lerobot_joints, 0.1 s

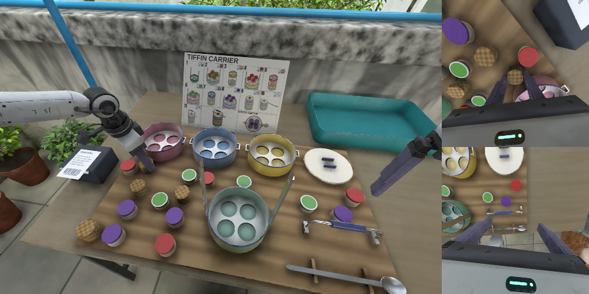R joints 112 76 -98 120 -79 99 -120, 362 -344 225, 0 0 -100, -26 -97 0, 128. L joints 95 53 -116 89 -86 61 -4, 522 310 48, 11 -9 -99, 63 78 0, 46. Torso joints 358. Base. Camera 150 9 548, 69 8 -72, 11 -99 0
{"right_j1.pos": 111.5, "right_j2.pos": 76.2, "right_j3.pos": -97.8, "right_j4.pos": 120.5, "right_j5.pos": -79.0, "right_j6.pos": 98.8, "right_j7.pos": -120.4, "right_grip.pos": 100, "left_j1.pos": 95.4, "left_j2.pos": 52.6, "left_j3.pos": -115.8, "left_j4.pos": 89.0, "left_j5.pos": -85.6, "left_j6.pos": 60.6, "left_j7.pos": -4.1, "left_grip.pos": 36, "t1.pos": 358.0, "forward.pos": 0.0, "left.pos": 0.0, "turn_left.pos": 0.0}

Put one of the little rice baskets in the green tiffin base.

{"right_j1.pos": 111.5, "right_j2.pos": 76.3, "right_j3.pos": -97.8, "right_j4.pos": 120.5, "right_j5.pos": -79.0, "right_j6.pos": 98.8, "right_j7.pos": -120.4, "right_grip.pos": 100, "left_j1.pos": 98.1, "left_j2.pos": 53.6, "left_j3.pos": -114.7, "left_j4.pos": 91.0, "left_j5.pos": -84.9, "left_j6.pos": 63.7, "left_j7.pos": -3.4, "left_grip.pos": 33, "t1.pos": 358.0, "forward.pos": 0.0, "left.pos": 0.0, "turn_left.pos": 0.0}
